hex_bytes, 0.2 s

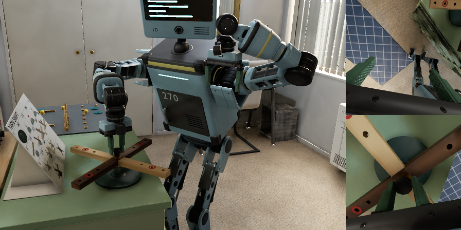R -203 528 1169, 0 100 0, 79 0 61, 32. L 178 275 1171, -1 100 0, -78 -1 62, 110. Base. Camera 643, 0 31 95, 100 -1 0

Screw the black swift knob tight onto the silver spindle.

8008008007FD8006049F5800800800800800800000800800800
